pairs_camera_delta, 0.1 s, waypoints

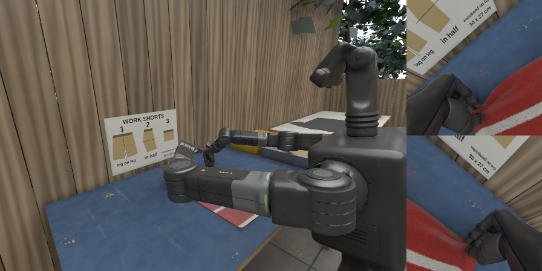R 33 175 1144, 1 96 27, -68 -19 71, 1, tips 15 34 125, 25 49 125, 3 51 126, -13 47 122, -27 49 109. L -133 226 982, 2 96 28, 68 19 -71, 4, tips 15 -29 124, 22 -48 125, 3 -48 126, -13 -47 122, -28 -49 109. Base. Camera 491, -3 -97 -26

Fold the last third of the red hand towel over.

R: position x=-1 y=+2 z=+2 rotation rx=+0.4 ry=-0.6 rz=+0.2 grip=-1 thumb thumb_x=+1 thumb_y=+8 thumb_z=-4 index index_x=-3 index_y=+2 index_z=+0 middle middle_x=+1 middle_y=+6 middle_z=-1 ring ring_x=-1 ring_y=+16 ring_z=+2 little little_x=-3 little_y=+15 little_z=+3 | L: position x=-2 y=+1 z=+2 rotation rx=+0.0 ry=-0.2 rz=+0.3 grip=-4 thumb thumb_x=+1 thumb_y=-7 thumb_z=-3 index index_x=-1 index_y=-6 index_z=+0 middle middle_x=+1 middle_y=-10 middle_z=+0 ring ring_x=-1 ring_y=-15 ring_z=+1 little little_x=-2 little_y=-15 little_z=+2 | base forward=+0 left=+0 turn_left=+0.0
